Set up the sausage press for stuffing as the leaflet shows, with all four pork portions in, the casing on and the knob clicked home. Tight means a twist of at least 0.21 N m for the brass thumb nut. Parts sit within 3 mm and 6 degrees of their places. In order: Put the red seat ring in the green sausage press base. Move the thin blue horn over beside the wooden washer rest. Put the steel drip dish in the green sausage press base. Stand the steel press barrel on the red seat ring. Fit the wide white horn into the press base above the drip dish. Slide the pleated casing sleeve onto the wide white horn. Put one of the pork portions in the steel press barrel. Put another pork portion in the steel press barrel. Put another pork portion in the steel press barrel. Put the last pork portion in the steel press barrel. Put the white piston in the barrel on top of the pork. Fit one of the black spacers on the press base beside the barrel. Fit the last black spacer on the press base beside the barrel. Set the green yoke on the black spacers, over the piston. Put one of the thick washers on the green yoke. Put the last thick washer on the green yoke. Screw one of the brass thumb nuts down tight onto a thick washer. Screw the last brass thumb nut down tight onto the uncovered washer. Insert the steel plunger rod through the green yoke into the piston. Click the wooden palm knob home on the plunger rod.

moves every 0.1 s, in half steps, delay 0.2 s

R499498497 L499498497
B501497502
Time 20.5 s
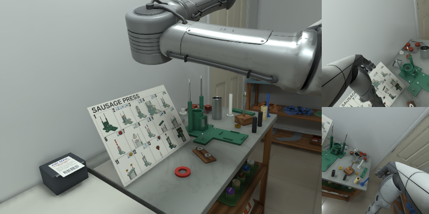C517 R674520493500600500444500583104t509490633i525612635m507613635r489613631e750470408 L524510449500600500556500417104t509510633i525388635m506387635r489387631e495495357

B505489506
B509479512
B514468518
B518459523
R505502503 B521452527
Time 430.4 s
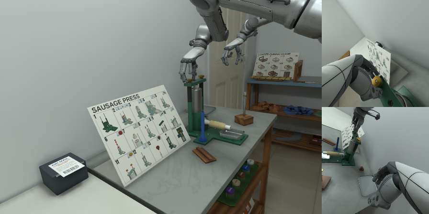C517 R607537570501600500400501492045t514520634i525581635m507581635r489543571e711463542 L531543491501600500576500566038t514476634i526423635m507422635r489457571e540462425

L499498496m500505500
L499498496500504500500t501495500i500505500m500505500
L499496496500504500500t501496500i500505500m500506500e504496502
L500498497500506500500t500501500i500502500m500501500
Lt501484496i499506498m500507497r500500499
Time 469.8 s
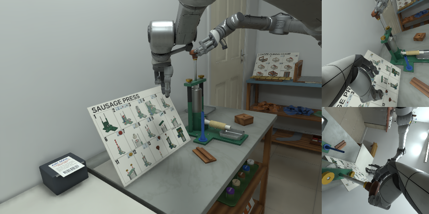C517 R541514503410543497504502400039t514522634i526573635m506580635r489546560e669487552 L502544436501600499508499400045t514480634i526418636m506419635r490457571e526469330

R500516500t503543484i497489497m500474491
R503518500t503543484
R501520502t505542484i498485494m500476492
R500520500t505542484
Rt505542484
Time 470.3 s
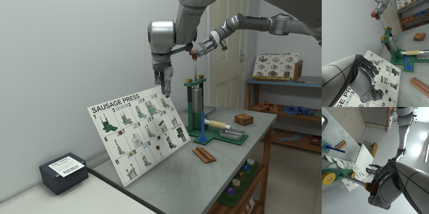C517 R542515503410543497504502400038t514522634i525570634m505581635r489546560e669488552 L502544436501600499508499400045t514480634i526418636m506419635r490457571e526469330

Rt505542484i498486495
Rt505542484
Rt505542484
Rt505542484
R502514499t505542484
R502508499t505542484
R500504500t505542484
R500500500t505542484
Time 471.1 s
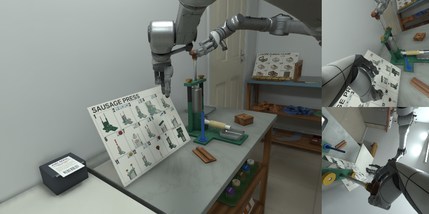C517 R542515503410543497504502400037t514522634i525569634m505581635r489546560e669488552 L502544436501600499508499400045t514480634i526418636m506419635r490457571e526469330

R502498499t505542484
R504496499t505542485
R504496499t505542485
Rt505542485i498485495
Rt505542485
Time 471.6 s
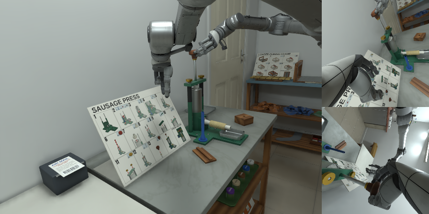C517 R541514503410544497504501400037t514522634i525570634m505581635r489546560e668488552 L502545436501600499508499400045t514480634i526418636m506419635r490457571e526469330

Rt505542485
Rt505542485
Rt505542485
Rt505542485
R504494499t505541485
R504492499t505541485
R502490499t505541485
R502492499t505541485
Rt505541485
Rt505541485
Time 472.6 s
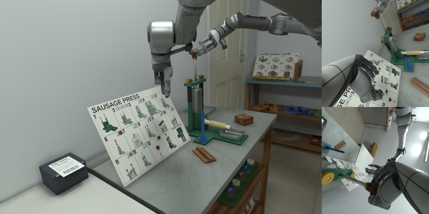C517 R541513503410544497504501400037t514522634i526570634m505582635r489546560e668487552 L502544436501600499508499400045t514480634i526418636m506419635r490457571e526469330

Rt505541485
Rt505541485
Rt506541485
R504500499t506542485
R504504499t506542485
R504504499t506541485
R503502498t506541484
Rt506541484
Rt506541485
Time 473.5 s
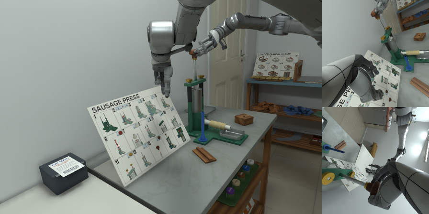C517 R541514503410544497504501400037t514523634i526570634m505582635r489546560e669488552 L502544436501600499508499400045t514480634i526418636m506419635r490457571e526469330

R503498500t506541485
Rt506541484
Rt504532490i497488496m500481494
Rt501511498i499496499m500493499
Rt500499500i500501500m500500501
Rm500501500
Ri500501500
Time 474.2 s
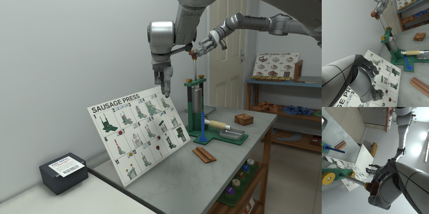C517 R541514503410544497504501400039t514522634i526570634m505582636r489546560e668488552 L502544436501600499508499400045t514480634i526418636m506419635r490457571e526469330

Rt500500499i500501500m500501499
Rt500498500i500503500m500502500
Rt499494500i500510501m501506500r500499503
Rt499492500i500517500m501509499r500499506
Rt499492500i500516500m501511499r500499507
Rt499492500i499513500m501510500r500499506
Rt499491500i499510500m501510500r500499505
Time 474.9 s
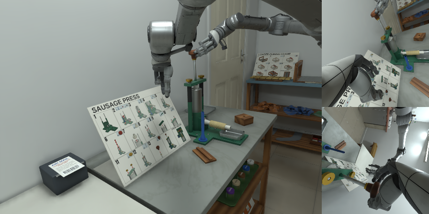C517 R541514503410544497504501400054t513515634i526582635m506589636r489545563e668488552 L502544436501600499508499400045t514480634i526418636m506419635r490457571e526469330

Rt499493500i500507500r500499504
Ri500504500m500503500
Rm500499500
hold
Rm500498500
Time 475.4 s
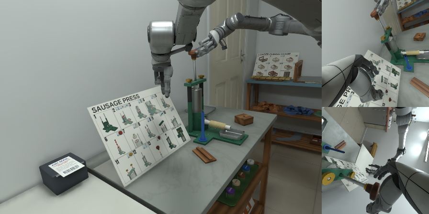C517 R541514503410544497504501400081t511504634i526598635m507602635r489544571e668488552 L502544436501600499508499400045t514480634i526418636m506419635r490457571e526469330

Rm500498500
Rm500498500
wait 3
R506498498
R519498498
R533496500
R545494503e538490503
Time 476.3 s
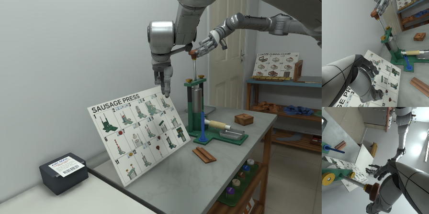C517 R542514503410544497504501400079t511503634i526598635m507599635r489544571e669488552 L502545436501600499508499400045t514480634i526418636m506419635r490457571e526469330

R552494502e542488502
R554494501e545496503
R554494501
R557492501500500500500
R560490502
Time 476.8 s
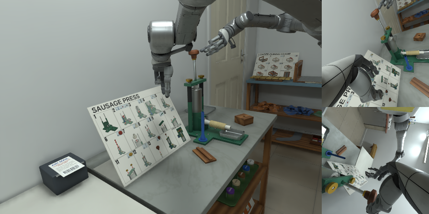C517 R554513503410544497503501400079t511503634i526598635m507599635r489544571e680485553 L502544436501600499508499400045t514480634i526418636m506419635r490457571e526469330

R567484501
R574482501
R572482502
R567484501e560488486
R554486501
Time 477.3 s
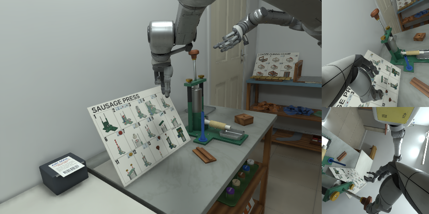C517 R572510504410543498503501400079t511503634i526598635m507599635r489544571e697483551 L502544436501600499508499400045t514480634i526418636m506419635r490457571e526469330

R538488500
R524492499
R514496499
R510496500
R507496499
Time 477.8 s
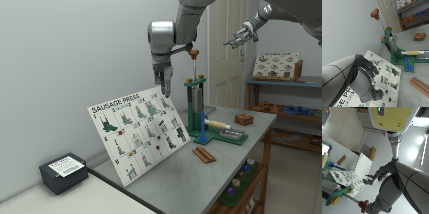C517 R583507504410544498503501400079t511503634i526598635m507599635r489544571e711481548 L502544436501600499508499400045t514480634i526418636m506419635r490457571e526469330

hold
hold
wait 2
R496496498499502496500t500503500i500497500m500498500
R486494498497506490500t500502500i500498500m500499500
R475490497495508484500t501510501i500494501m500496500r500500499
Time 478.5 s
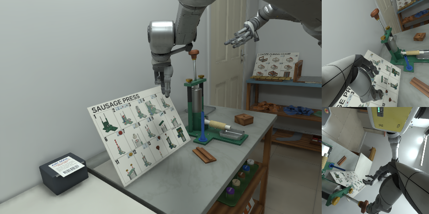C517 R584507504410544497503501400079t511503634i526598635m507599635r489544571e712481548 L502544436501600499508499400045t514480634i526418636m506419635r490457571e526469330

R466488496493510478500t500502500i500498500m500499500r500499500
R459486496492514471500t500502500i500498500m500499500
R456484499491516469500t500498500i500501500m500498500r500500501
R455482497490516467500e426462499
R455482497490516467500e424464496
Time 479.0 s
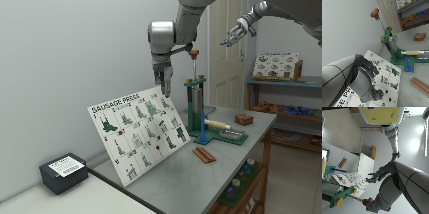C517 R576505504420559501495496400070t512509634i526594635m507596635r489543571e701476549 L502544436501600499508499400045t514480634i526418636m506419635r490457571e526469330

R452482497491516469500
R450484498491516469500
R452484500491518466500
R453484499490518467500
R453486499491516469500
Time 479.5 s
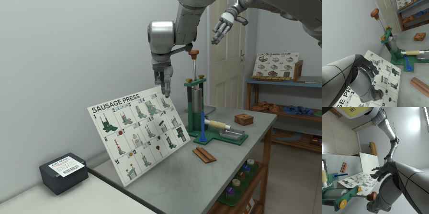C517 R564502504442581505478490403070t512508634i526595636m507594635r489544572e680468548 L502544436501600499508499400045t514480634i526418636m506419635r490457571e526469330

R452486500491516469500e416476474
R452486500491516469500
R452484500491516469500
R453486501491516469500
R453488501491516469500
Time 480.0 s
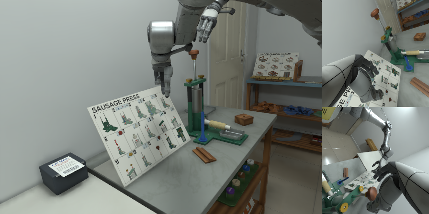C517 R551499504471596503460491409070t512508634i526595636m507594635r489544572e658461542 L502544436501600499508499400045t514480634i526418636m506419635r490457571e526468330

R462496500493514472500
R469506499496512478500
R483518501496508485500e457506478
R496526501498504491500
R503522500499502496500
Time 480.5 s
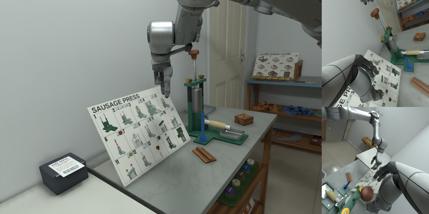C517 R540498504498600497447497415070t512508634i526595636m507594635r489544572e638460532 L502545436501600499508499400045t514480634i526418636m506419635r490457571e526468330

R502516499499502498500
R502508499
R502504499
R503500500500500500500
hold
